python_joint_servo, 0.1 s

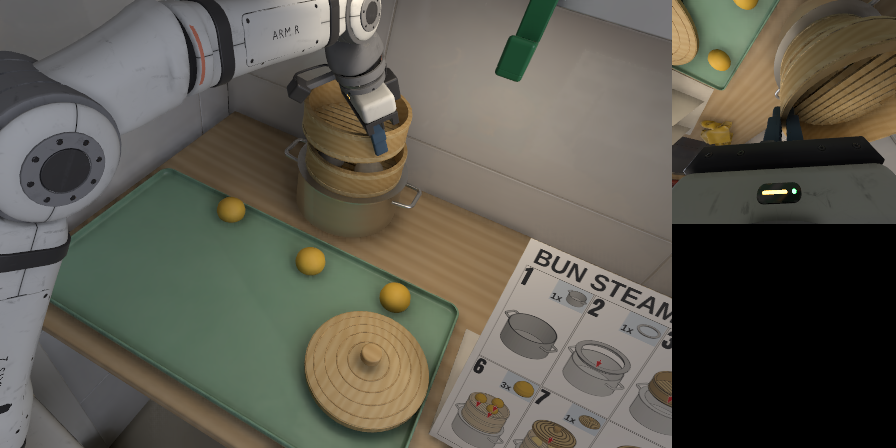R joints 3 23 72 -14 66 36, 694 -77 1011, 32 -23 -92, 58 82 -1, 6. Torso joints 288. Camera 145 -322 1432, 62 33 -72, 58 -80 13
arm.servo_j([0.046, 0.401, 1.257, -0.238, 1.154, 0.627])
arm.gripper.move(0.006)
torso.move(0.288)

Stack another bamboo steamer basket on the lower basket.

arm.servo_j([0.048, 0.419, 1.242, -0.245, 1.149, 0.649])
arm.gripper.move(0.000)
